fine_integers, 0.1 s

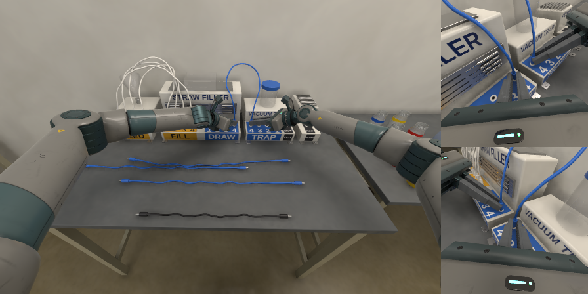R 840 -142 74, 54 68 -50, 79 -61 1, 12. L 838 -46 73, 65 -53 -54, -63 -78 0, 12. Base. Camera 134 1 570, 73 1 -69, 2 -100 0
83977,-14164,7429,-21481,-10566,-12527,1173,83792,-4579,7316,23627,-8350,12921,1174,0,0,0

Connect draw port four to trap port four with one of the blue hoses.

84003,-14205,5744,-21780,-10677,-12132,0,83819,-4537,5640,23884,-8415,12542,0,0,0,0
